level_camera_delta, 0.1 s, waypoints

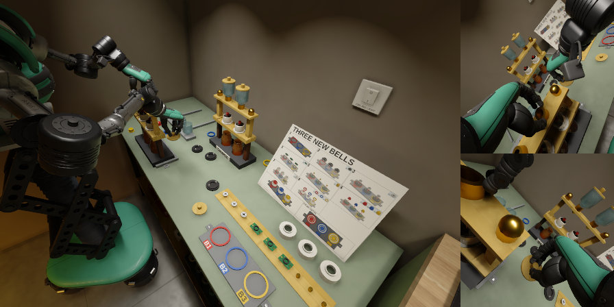R -220 486 737, 0 100 0, 63 0 78, 7, tips 15 33 124, 24 54 126, 6 56 125, -10 43 56, -22 41 51. L -341 380 826, 1 100 0, -99 1 -10, 26, tips 15 -24 125, 24 -63 126, 6 -67 125, -10 -43 56, -22 -41 51. Base. Camera 1443, 3 62 78, 100 -4 0

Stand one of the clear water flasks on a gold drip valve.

R500500500500501500493t501509497i499495498m500496498r500500500l501499501 L503481514500500500507t500501500i500494500m500498500r500501504l501502503 B500500500
